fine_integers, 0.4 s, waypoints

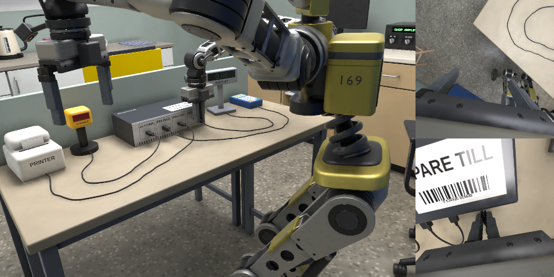R 434 -158 48, 0 0 -100, -45 -89 0, 10. L 353 441 275, 0 0 -100, 0 -100 0, 110. Base. Camera -106 884 443, 41 -83 -37, -91 -42 -5
43402,-15762,4837,30560,-7252,0,1035,35280,44116,27541,31410,11,-4,11000,0,0,0

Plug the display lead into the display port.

44215,-16234,4832,30554,-7267,1,0,35278,44115,27536,31410,11,-7,11000,27,-6,-1
